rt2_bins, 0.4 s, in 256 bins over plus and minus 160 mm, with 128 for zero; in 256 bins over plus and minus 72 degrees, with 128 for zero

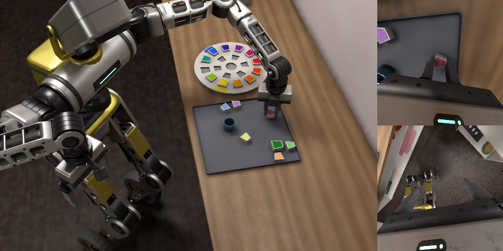R 280 -291 292, 0 0 -100, 0 -100 0, 110. L 500 356 33, 0 0 -100, 93 38 0, 26. Base. Camera 779 -609 1172, -34 52 -78, 85 52 -3

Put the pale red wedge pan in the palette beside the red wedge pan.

0 128 128 128 128 128 128 0 114 141 153 128 128 103 203 128 128 128
